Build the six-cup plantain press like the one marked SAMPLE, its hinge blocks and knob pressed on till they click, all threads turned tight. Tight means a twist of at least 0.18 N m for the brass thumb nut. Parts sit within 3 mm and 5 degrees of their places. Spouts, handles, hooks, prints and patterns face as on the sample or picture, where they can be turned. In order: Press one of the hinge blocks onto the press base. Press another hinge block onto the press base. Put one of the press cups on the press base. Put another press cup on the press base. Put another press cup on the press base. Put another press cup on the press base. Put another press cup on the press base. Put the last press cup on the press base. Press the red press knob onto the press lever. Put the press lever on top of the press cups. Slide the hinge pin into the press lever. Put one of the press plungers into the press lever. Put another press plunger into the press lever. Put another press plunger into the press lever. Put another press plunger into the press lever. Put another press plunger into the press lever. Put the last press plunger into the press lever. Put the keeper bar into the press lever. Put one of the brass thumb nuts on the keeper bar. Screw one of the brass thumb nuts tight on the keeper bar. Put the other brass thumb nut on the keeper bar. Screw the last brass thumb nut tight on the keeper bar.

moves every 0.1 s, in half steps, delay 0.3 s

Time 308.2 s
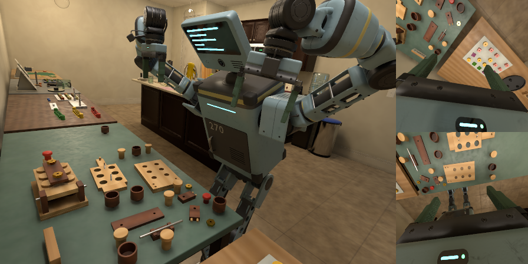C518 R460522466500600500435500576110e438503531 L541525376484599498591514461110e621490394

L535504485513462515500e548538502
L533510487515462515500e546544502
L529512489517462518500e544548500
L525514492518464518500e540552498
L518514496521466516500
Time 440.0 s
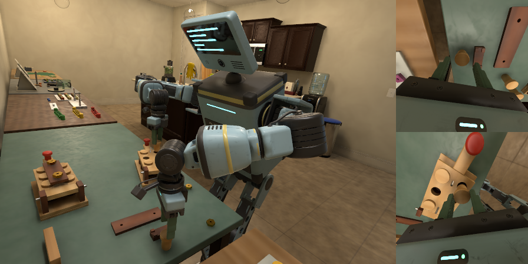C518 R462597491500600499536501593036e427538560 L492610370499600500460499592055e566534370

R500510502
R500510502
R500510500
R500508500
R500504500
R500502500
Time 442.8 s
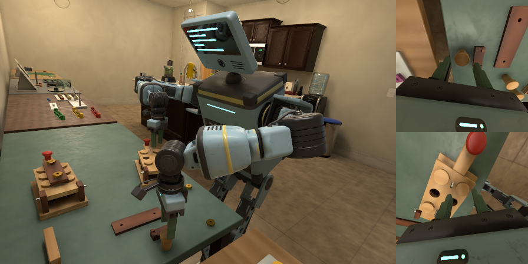C518 R462598490500600499536501593045e427539560 L492610370499600500460499592055e566534370

R553506406e503494374
R555512406500496500500e513500377
R555510406498496500500e522498386
R555512404498496500500
R557512405498496500500
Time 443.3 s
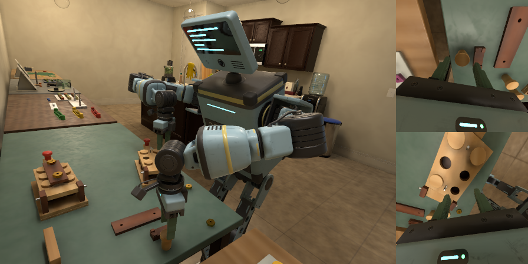C518 R473594472500600500534500594055e426534535 L492610370499600500460499592055e566534370

R555514406
R550518414498496500500
R536536439
R519552464
R507556485
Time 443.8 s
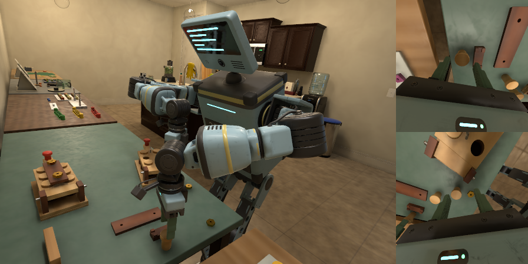C518 R489598446500600500531500595055e436536504 L492610370499600500460499592055e566534370

R500546496
R500526502e500508500
hold
hold
hold
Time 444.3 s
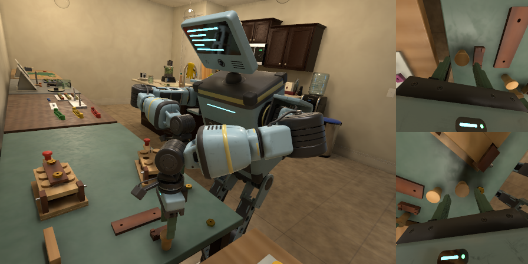C518 R495611437501600499530501596055e442543494 L492610370499600500460499592055e566534370

R498514500
R498528500
R500530500
R500524500
R500514500
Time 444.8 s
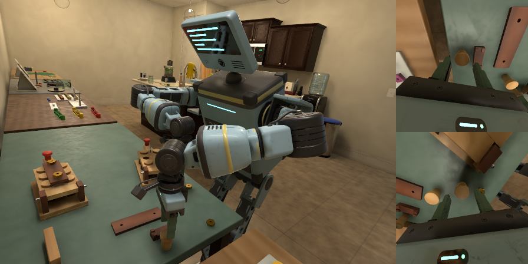C518 R495612437500600499530501596055e442544494 L492610370499600500460499592055e566534370

R500506500
hold
R500500500500500500460
R500500500500500500460
R500500500500500500460
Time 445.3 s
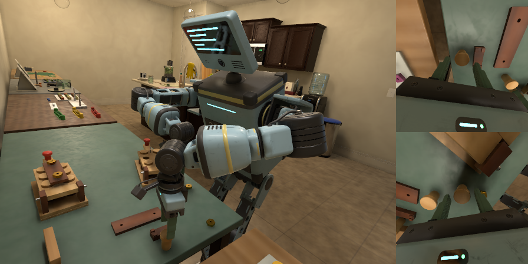C518 R495617437500600499530501596055e442547494 L492610370499600500460499592055e566534370

R500500500500500500462
hold
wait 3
R500478500
R500456500
R500442500
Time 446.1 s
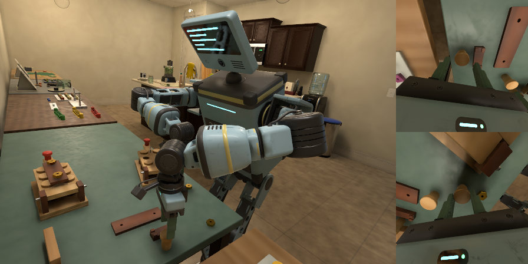C518 R495617437500600499530501596036e442547494 L492610370499600500460499592055e566534370

R500436500
R500432500
R498432502
R493436505
R485442515
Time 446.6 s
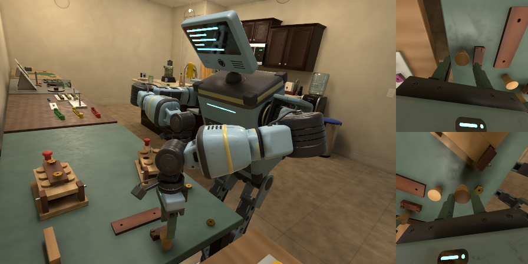C518 R494606437500600499530501596036e442541495 L492610370499600500460499592055e566534370

R463454533502498500500e476472544
R441468551e464480567
R428480562500496500500e458488585
R426486568
R426486568502498500500
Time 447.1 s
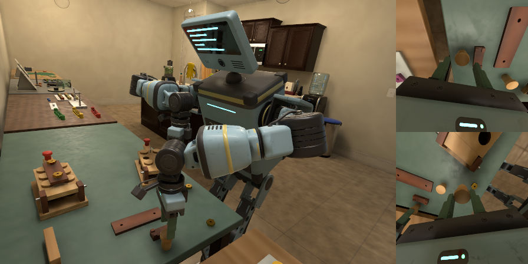C518 R490589441500600499529501596036e439532500 L492610370499600500460499592055e566534370

R426486566502496500500
R424486565
R426490566500498500500
R437504559500498500500
R450522546502498500500e497510560
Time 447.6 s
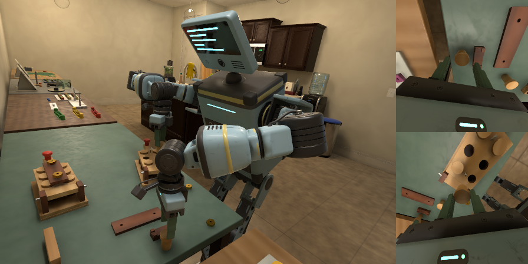C518 R471585457500600499526501596036e429531525 L492610370499600500460499592055e566534370

R472542524
R489556507
R498556502
R500542500
R502522500
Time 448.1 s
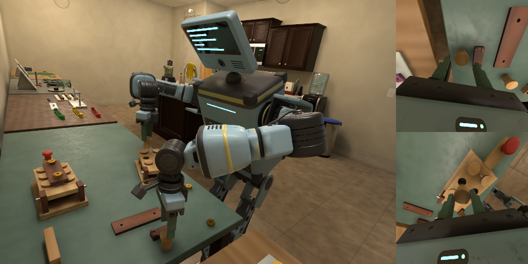C518 R454588472500600499524500597036e426535545 L492610370499600500460499592055e566534370

hold
hold
hold
R500502500
R500506498
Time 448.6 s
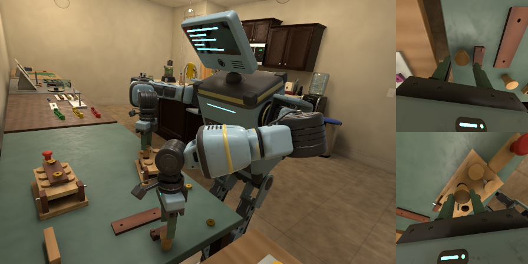C518 R454597472500600500524500597036e425539545 L492610370499600500460499592055e566534370

R500510498
R500510500
R500510500
R500508500
R500506500
hold
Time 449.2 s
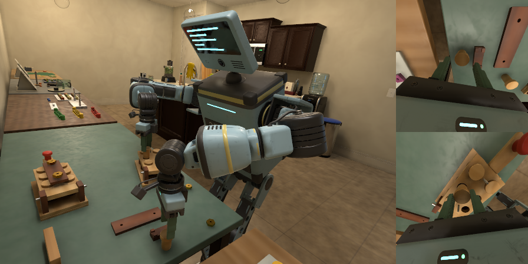C518 R454599472500600500524500597036e425540545 L492610370499600500460499592055e566534370

hold
hold
R500514500
R500528500
R500534500
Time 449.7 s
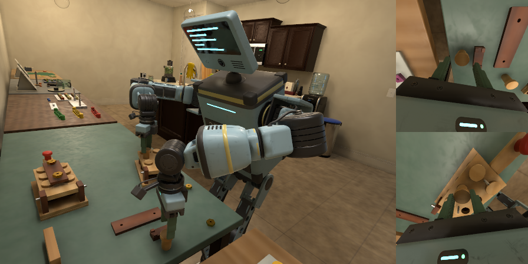C518 R454600472500600500524500597036e425541545 L492610370499600500460499592055e566534370

R500530500
R500522500
R500516500
hold
R500502500500500500510
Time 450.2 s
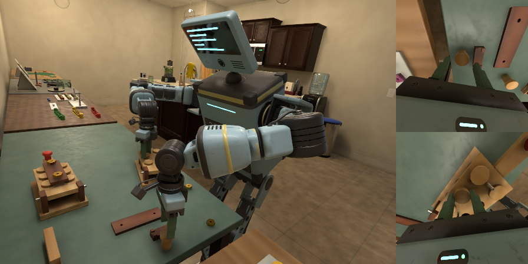C518 R454607472500600500524500597036e425544544 L492610370499600500460499592055e566534370

R500500500500500500509
hold
hold
hold
hold
hold
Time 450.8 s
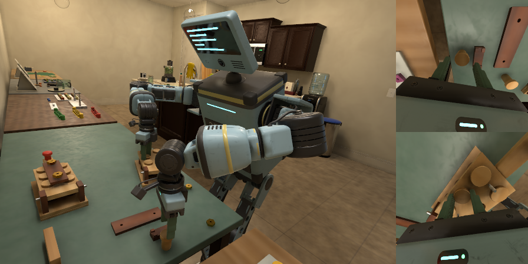C518 R454609472500600499524501597039e425545544 L492610370499600500460499592055e566534370

hold
R500480500 L500514500
R500458500 L500528500
R498444504e501466508 L500530500
R493442513 L500524500500500500460
R483452537 L500514500500500500460
R474468562 L500508500500500500460
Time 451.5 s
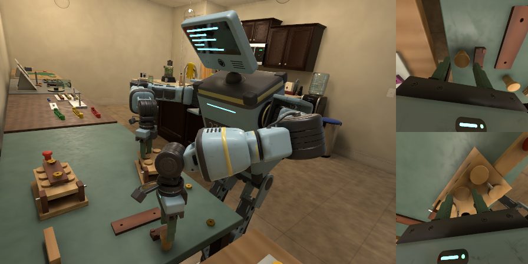C518 R454605472500600499524501597045e425543544 L492613370499600500460499592055e566535370

R465480579 L500500500500500500462
R462488589 L500500502
R466490591
R470492594
R472492594
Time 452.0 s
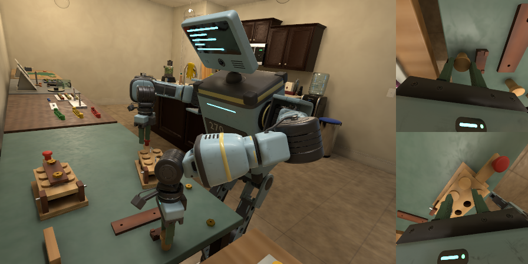C518 R449594482500600499524501597045e427539560 L492617370499600500460499592037e565537370

R475492596
R479492597
R481492597
R485492597
R489492595
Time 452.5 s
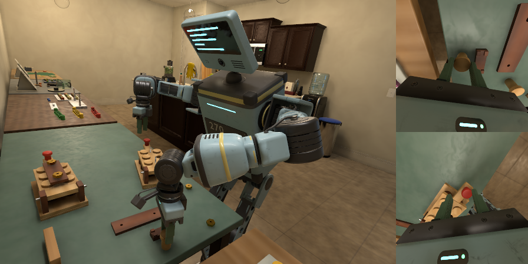C518 R439591510500600499524501597045e438542588 L492617370499600500460499592037e565537370

R492492592e573520565
R495494584e567526554
R496496564
R496496542
R498498522
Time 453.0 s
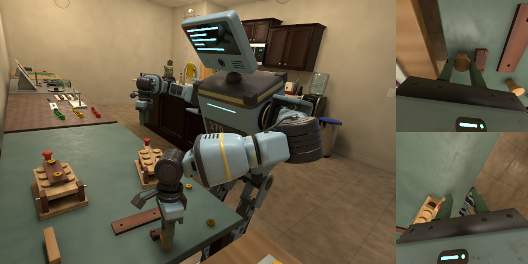C518 R434588537499600500524500597045e458546610 L492617370499600500460499592037e565537370

hold
hold
hold
hold
Le508516497
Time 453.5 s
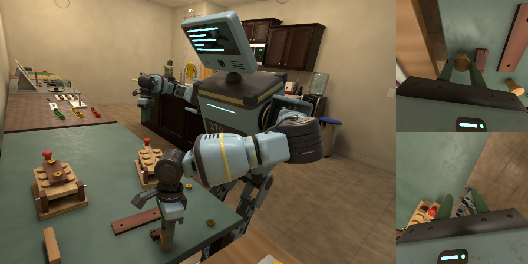C518 R434587548499600500524500597045e467549616 L492617370499600501460499592037e565537370

Le510528495
Le510532495
L498500500e508532497
L500494500e508526497
L500472500
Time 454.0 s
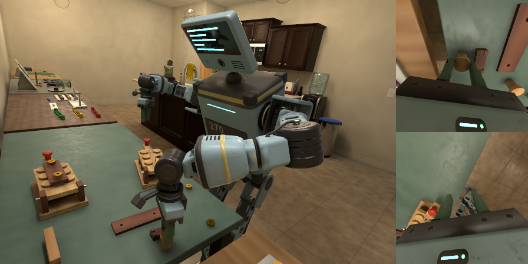C518 R434587547499600500524500597045e466548616 L492616370499600501460499592037e566540369

L500452502
L497436506
L496438518500502500500
L490446545500508500500
L484460571500514500500
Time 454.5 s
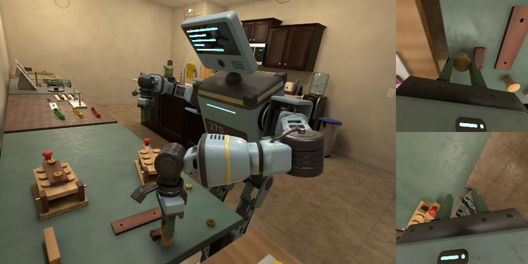C518 R434587547499600500524500597045e466549616 L492612370499600500460499592037e568543368

L480472591500516500500
L477476600500516500500
L477480604500518500500
L477480604500518500500e448482525
L477480602500518500500e445480529
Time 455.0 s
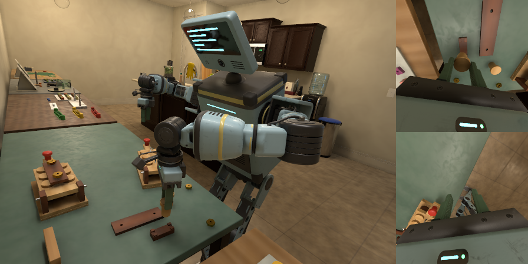C518 R434587547499600500524500597045e466549616 L489598385499600500468499595037e564537370

L477480602502516500500e447482531
L479482605502516500500
L477480602500518500500
L477480602500518500500
L477480602500518500500
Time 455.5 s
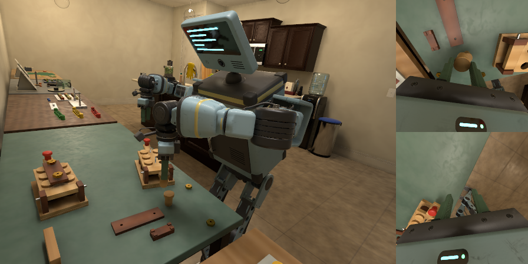C518 R434587547499600500524500597045e466548616 L482592413499600500484500599037e550533377

L477480602500518500500
L477480602502518500500
L477480602502516500500
L477480602500516500500
L477480602500518500500
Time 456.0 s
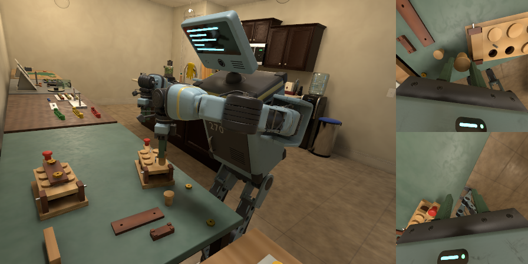C518 R434587547499600500524500597045e466548616 L476587439499600500500500600037e533529391

L477486598500518500500
L481504583500514502500
L487526561500510502500
R500500500 L493548532
L497560508
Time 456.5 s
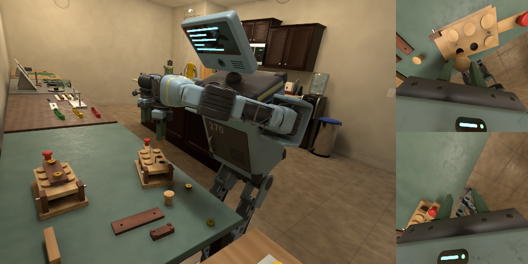C518 R434587547499600500524500597045e466548616 L469582467500600501517499599037e518527412

L500556500502500500500
L500542500
L500520500
L500504500
hold
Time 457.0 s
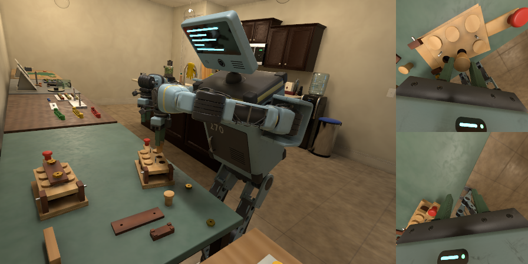C518 R434587547499600500524500597045e466548616 L466594478499600501522500597037e514534418

hold
L500502498
L500506498
L502508498
L500510500
L500510500
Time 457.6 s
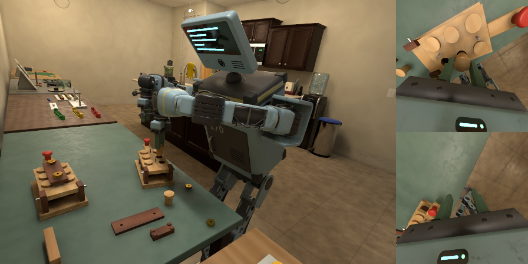C518 R434587547499600500524500597045e467548616 L466597478499600501522500597037e514535418

L500510500
L500508500
hold
L500502500
hold
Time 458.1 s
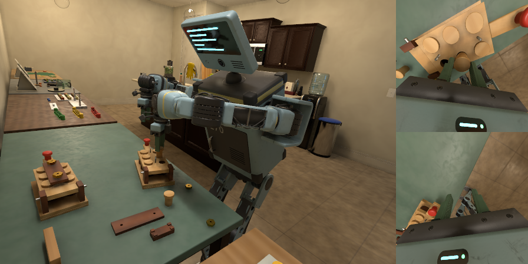C518 R434587548499600500524500597045e467548616 L466599478499600501522499597037e514536418

hold
L500512500
L500526500
L500532500
L500530500
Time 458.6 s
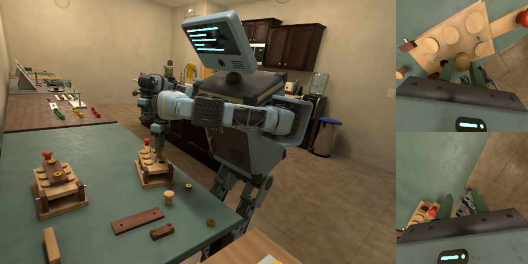C518 R434587547499600500524500597045e467548616 L466600478499600501522500597037e514537418

L500524500
L500516500
L500508500
L500502500500500500510
L500500500500500500508
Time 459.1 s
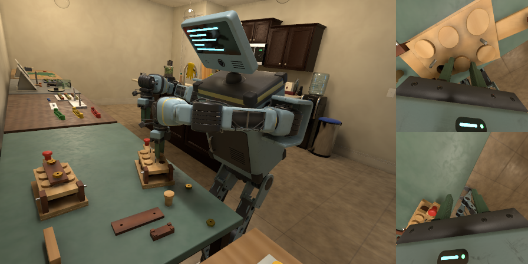C518 R434587547499600500524500597045e467548616 L466608478499600501522500597037e513541418

hold
hold
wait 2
L500480500
L500456500
L500442500
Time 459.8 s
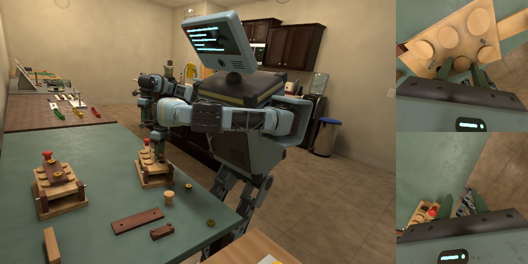C518 R434587547499600500524500597045e467548616 L466608478499600501522500597045e513541418

L502438498500500500510
L505442484
L511454465
L520480438500502498500
L526504416500504498500
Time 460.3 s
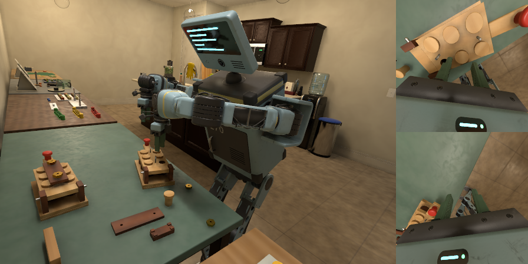C518 R434587548499600500524500597045e467548616 L467597478499600501522500597051e514535418

L530516406
L530520406500502500500
L530520406500502500500
L530520406500504500500
L530520406
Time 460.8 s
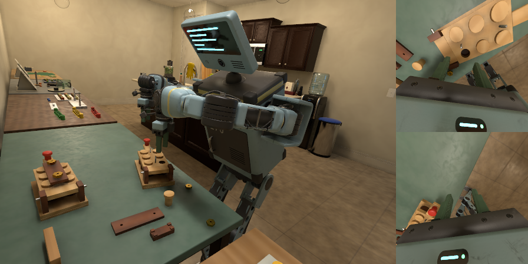C518 R434588547499600500524500597045e467548616 L473592460499600501524499597055e523533402

L530520406498502500500
L530518408
L528520412500502500500
L523532428
L517544449500502498500
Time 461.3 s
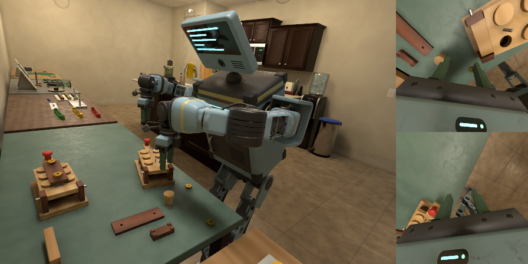C518 R434587547499600500524500597045e467548616 L481598434499600501527500596055e539537384

L508544475
L501538492
L498522500
hold
hold
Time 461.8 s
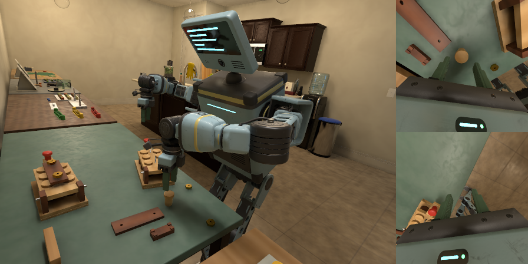C518 R434587547499600500524500597045e467548616 L487607417499600501528499596055e551542375

L500512500
L500526500
L500530500
L500526500
L500516500
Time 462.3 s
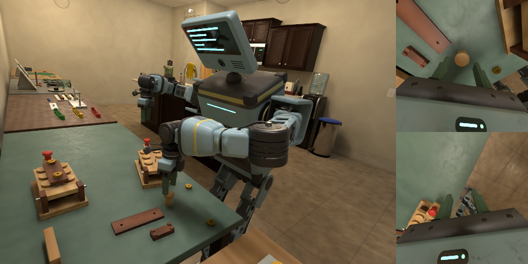C518 R434587548499600500524500597045e467548616 L487611417499600500528500596055e550544376

hold
hold
L500500500500500500460
L500500500500500500460
L500500500500500500460
L500500500500500500461
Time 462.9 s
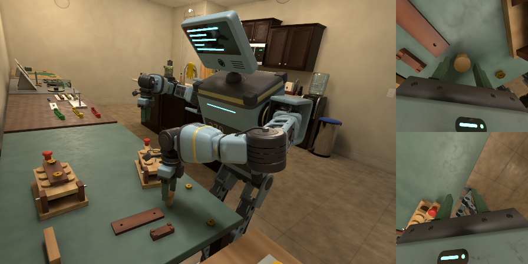C518 R434587547499600500524500597045e467548616 L487617417499600500528500596055e550547376

hold
hold
L502476500
L502452500e502468498
L500438502
L497434506
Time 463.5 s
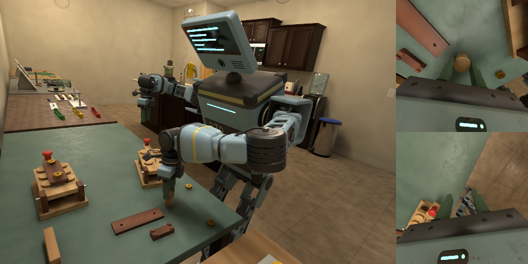C518 R434587547499600500524500597045e467548616 L487617417499600500528500596037e550547376

L492432519
L488438539500498500500
L480444564
L474450584500498500500
L472456594500496500500
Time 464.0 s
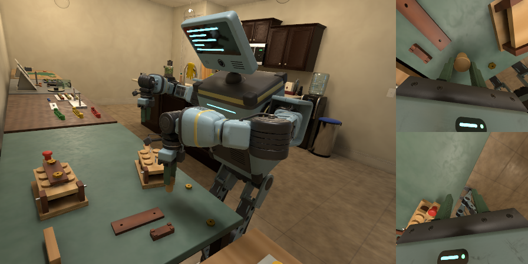C518 R434587547499600500524500597045e466549616 L487602418499600501528500596037e550538376

L472456594500496500500e441464559
L472456594500496500500
L474456594
L474462592500498500500
L474470584500498500500
